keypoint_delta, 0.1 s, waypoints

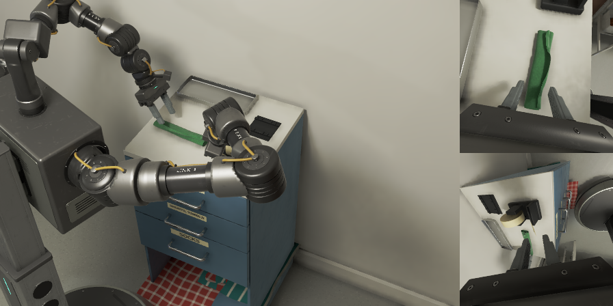R -65 1282 1367, -10 85 51, -37 45 -81, 26. L -242 1386 1640, 40 88 -25, -53 0 -85, 50. Base. Camera 1441, -2 69 72, 100 2 0

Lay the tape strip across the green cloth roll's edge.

R502512506501500498501500498 L503521498501499499501499499 B500500500
